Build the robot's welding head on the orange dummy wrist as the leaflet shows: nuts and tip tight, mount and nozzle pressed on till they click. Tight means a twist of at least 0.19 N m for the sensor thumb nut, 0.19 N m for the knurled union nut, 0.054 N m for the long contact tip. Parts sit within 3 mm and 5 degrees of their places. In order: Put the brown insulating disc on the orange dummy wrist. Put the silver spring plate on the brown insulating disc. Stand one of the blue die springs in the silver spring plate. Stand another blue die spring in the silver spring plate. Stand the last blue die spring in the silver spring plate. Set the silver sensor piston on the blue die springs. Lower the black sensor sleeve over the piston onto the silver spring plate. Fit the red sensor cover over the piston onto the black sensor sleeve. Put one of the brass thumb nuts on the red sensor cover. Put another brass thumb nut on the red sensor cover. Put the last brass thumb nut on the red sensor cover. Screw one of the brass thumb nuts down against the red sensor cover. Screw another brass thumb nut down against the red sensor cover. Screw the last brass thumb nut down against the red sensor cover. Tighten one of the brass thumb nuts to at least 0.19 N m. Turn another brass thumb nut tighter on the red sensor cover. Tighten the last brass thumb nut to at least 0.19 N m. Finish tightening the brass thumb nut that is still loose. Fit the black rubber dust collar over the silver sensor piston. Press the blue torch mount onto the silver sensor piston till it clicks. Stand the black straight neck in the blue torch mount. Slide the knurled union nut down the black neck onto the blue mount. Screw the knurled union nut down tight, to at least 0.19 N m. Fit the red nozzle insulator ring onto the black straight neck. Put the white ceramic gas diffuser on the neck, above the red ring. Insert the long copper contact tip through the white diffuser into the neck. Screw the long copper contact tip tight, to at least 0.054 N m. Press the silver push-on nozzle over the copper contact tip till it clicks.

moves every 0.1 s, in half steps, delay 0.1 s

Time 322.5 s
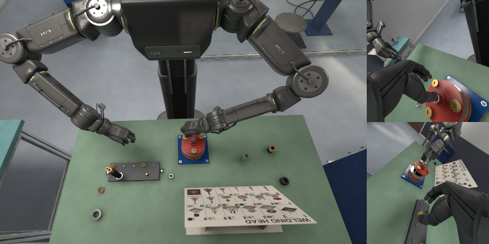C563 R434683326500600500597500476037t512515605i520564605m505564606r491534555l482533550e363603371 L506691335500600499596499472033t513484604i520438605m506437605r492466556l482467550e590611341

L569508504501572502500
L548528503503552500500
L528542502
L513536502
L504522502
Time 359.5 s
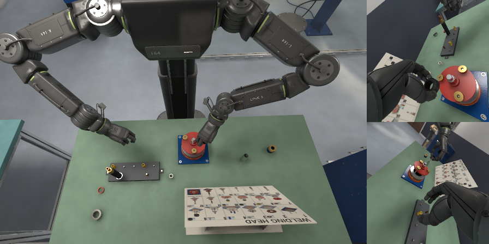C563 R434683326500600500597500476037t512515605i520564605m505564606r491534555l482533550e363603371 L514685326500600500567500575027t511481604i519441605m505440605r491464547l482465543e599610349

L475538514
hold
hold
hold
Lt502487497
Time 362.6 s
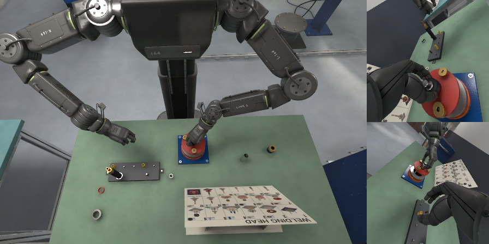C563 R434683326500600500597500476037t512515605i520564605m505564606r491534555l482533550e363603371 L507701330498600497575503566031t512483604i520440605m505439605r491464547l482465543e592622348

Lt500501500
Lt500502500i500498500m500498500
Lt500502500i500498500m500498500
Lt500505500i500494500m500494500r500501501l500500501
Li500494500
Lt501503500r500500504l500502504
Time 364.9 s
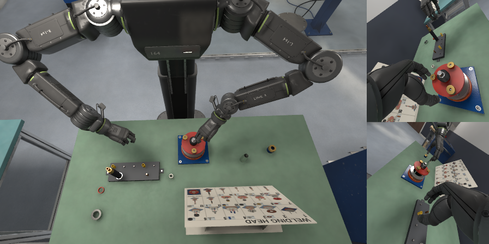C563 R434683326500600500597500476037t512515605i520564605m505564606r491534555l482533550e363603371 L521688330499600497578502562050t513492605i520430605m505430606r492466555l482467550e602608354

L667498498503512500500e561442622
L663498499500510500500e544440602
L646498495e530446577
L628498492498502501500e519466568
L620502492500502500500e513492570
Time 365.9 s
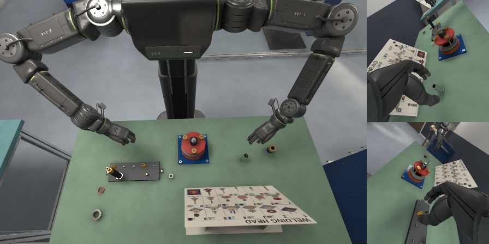C563 R434683326500600500597500476037t512515605i520564605m505564606r491534555l482533550e363603371 L579692329500600501584500554050t513492605i520430605m505430605r492466555l482467550e617596388

L642578493499504498500e487542458
L628590495e482566449
L611598497499502498500e475592453
L577596500e470596462
L541588504e469590474
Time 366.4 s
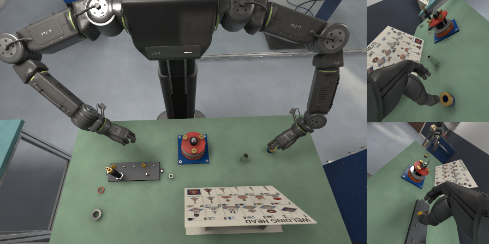C563 R434683325500600500597500476037t512515605i520564605m505564606r491534555l482533550e363603371 L606709327499600500586500552050t513492605i520430605m505430605r492466555l482467550e614605380

L514562507
L501536504
hold
L497506503
hold
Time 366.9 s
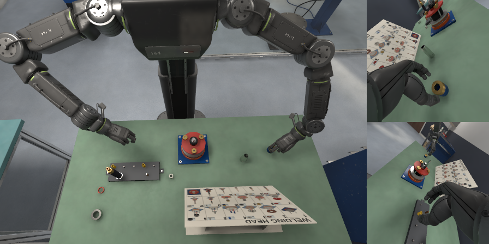C563 R434683326500600500597500476037t512515605i520564605m505564606r491534555l482533550e363603371 L609718327500600500585500552050t513492605i520430605m505430605r492466555l482467550e610617377

hold
L497516505
L497532505
L497542505
L495540504
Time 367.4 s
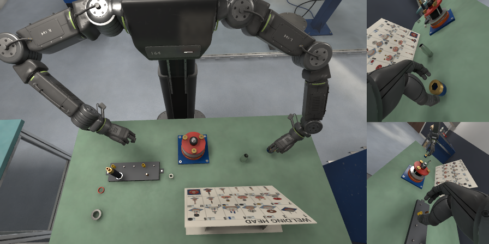C563 R434683326500600500597500476037t512515605i520564605m505564606r491534555l482533550e363603371 L609722327500600500585500552050t513492605i520430605m505430605r492466555l482467550e609618377

L497528503
hold
hold
L500500503t500497500i500503500m500503500
Lt500495500i500505500m500505500
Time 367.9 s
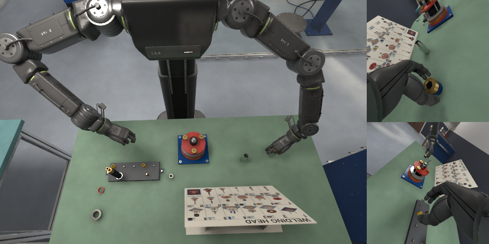C563 R434683326500600500597500476037t512515605i520564605m505564606r491534555l482533550e363603371 L609726328500600500585500552050t513492605i520430605m505430606r492466555l482467550e607624375

Lm500505500
Lt500495500i500505500m500505500
Lt500496500i500505500m500506500
Lt500496500i500505500m500505500
Lt500496500i500506500m500506500
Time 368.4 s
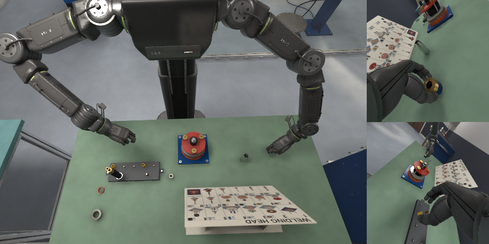C563 R434683326500600500597500476037t512515605i520564605m505564606r491534555l482533550e363603371 L609726328500600500585500552035t513485605i520437605m505438606r492466555l482467550e607624375

Lt500496500i500506500m500501500
Lt500500499i500506500
Lt500493499i499503499m500504499
Lt501486497i499505498m500507497r500500498l500500498
Lt501488498i499503499m500505498l501500498
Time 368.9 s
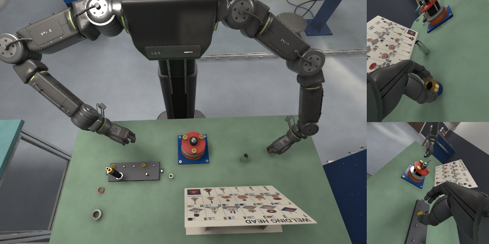C563 R434683326500600500597500476037t512515605i520564605m505564606r491534555l482533550e363603371 L609726328500600500585500552030t512484604i520442606m505441606r492466555l482467550e607624375

Lt501487498i499505499m500505498r500500497
Li499506499m500506499l501500498
Lt501487497m500506498r500500498
Lm500507498r500500498l500500498
Lr500500498l500500498
Lt501486497i499507498r500500498
Lr500500498l500500498
L498496501r500500498
L498480501t501485497r500499498l500499499
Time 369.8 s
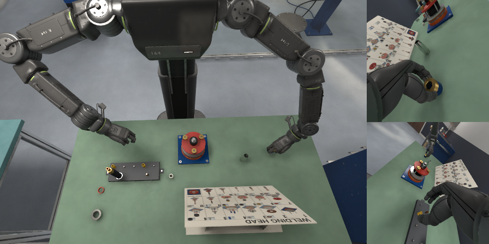C563 R434683326500600500597500476037t512515605i520564605m505564606r491534555l482533550e363603371 L609726328500600500585500552029t513482604i520441605m505441605r492466549l482467545e607624375

L498462501e520472523
L497440503500502500500e529456533
L487426503500504500500e531446542
L449420502500512500500t501484496i499508498m500508497r500499499l500499499e531438539
L405424503500520500500t501483496i499509498m500509497
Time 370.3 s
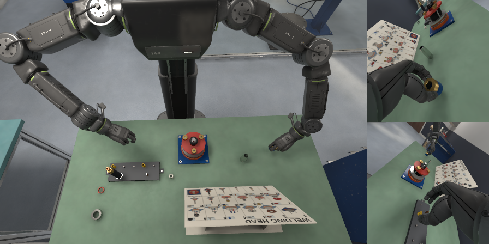C563 R434683326500600500597500476037t512515605i520564605m505564606r491534555l482533550e363603371 L608717328500600500586499551028t513482604i520441605m505441605r492465548l482466544e610618380

L368430503498528501500
L348436505500534503500r499499499
L339440504500536503500
L338442505500536503500
L338442505500536503500
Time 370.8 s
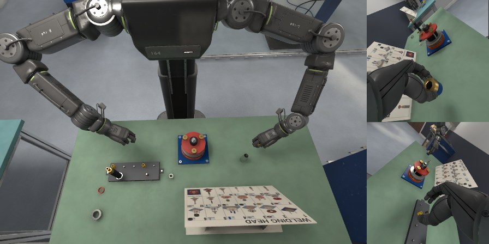C563 R434683326500600500597500476037t512515605i520564605m505564606r491534555l482533550e363603371 L582705328501600500594499533028t513482604i520442605m505441605r491464547l482465543e614608384

L336442507498536501500
L335442505500536500500e486514454
L337442504500536500500e481520442
L338444505501536502500
L338444505500534503500
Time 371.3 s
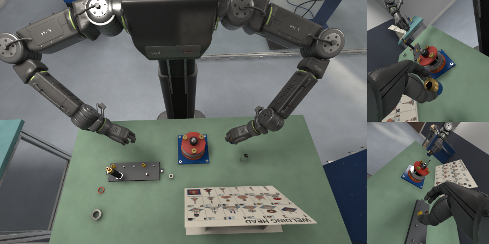C563 R434683326500600500597500476037t512515605i520564605m505564606r491534555l482533550e363603371 L550694329501600500600499509028t513482604i520442605m505441605r491464547l482465543e613609378

L338444505498534501500
L339444504498534501500
L341450506500536500500
L352462506500534500500e418540396
L390496505500524500500e430536423
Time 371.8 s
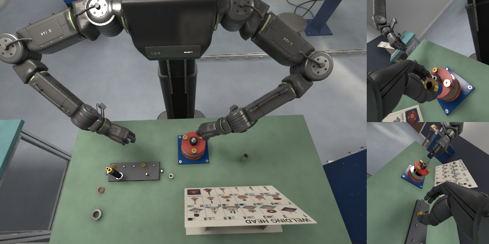C563 R434683326500600500597500476037t512515605i520564605m505564606r491534555l482533550e363603371 L518683330500600500599500485028t513482604i520442605m505441605r491464547l482465543e603618361

L437528504e451530455
L473536505
hold
hold
L501502502
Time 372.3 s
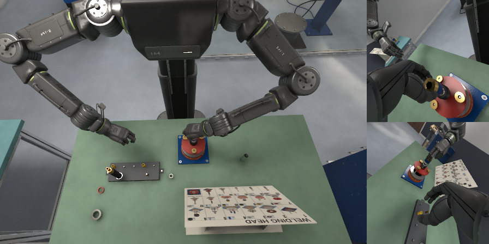C563 R434683326500600500597500476037t512515605i520564605m505564606r491534555l482533550e363603371 L507687330501600500597500477028t513482604i520442605m505441605r491464547l482465543e594623351

hold
hold
L503506500498498501500
L504512499497496500500
L503518500
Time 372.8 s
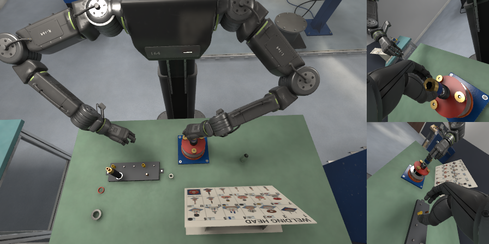C563 R434683325500600500597500476037t512515605i520564605m505564606r491534555l482533550e363603371 L507688330500600500597500477028t513482604i520442605m505441605r491464547l482465543e594624351

L501518502
L501514502
L501508502
hold
hold
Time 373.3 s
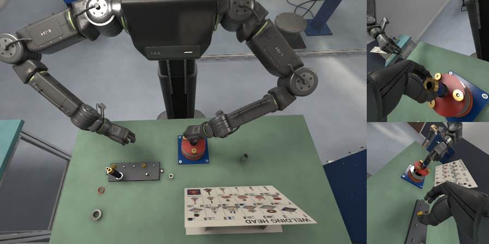C563 R434683326500600500597500476037t512515605i520564605m505564606r491534555l482533550e363603371 L507691330500600499598499478028t513482604i520442605m505441605r491464547l482465543e593625352

hold
hold
L501506502
L501512502t503475492i499512497m500512496
L500518503t503472490i498514496m500514495
L500518503t503470489i498515495m500515494
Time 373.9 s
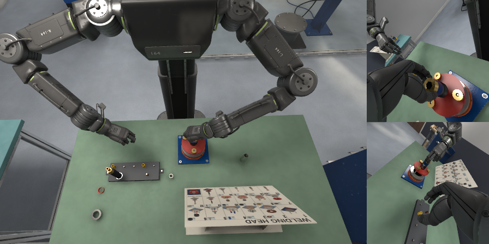C563 R434683326500600500597500476037t512515605i520564605m505564606r491534555l482533550e363603371 L507692330500600499598499479028t513482604i520442605m505441605r491464547l482465543e593625352

L500518503i498516495m500516494
L501520502
L501520502i498515496
hold
hold
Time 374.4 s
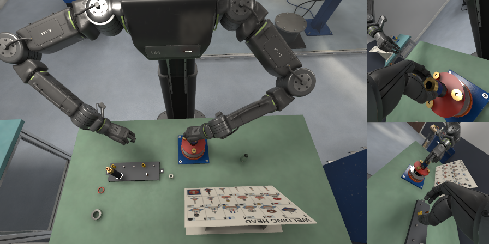C563 R434683326500600500597500476037t512515605i520564605m505564606r491534555l482533550e363603371 L507694330500600499598500479027t513482604i521443605m506442605r491464547l482465543e592626352

hold
L501508502
L501500502
L501492502
L503488503
L503488503
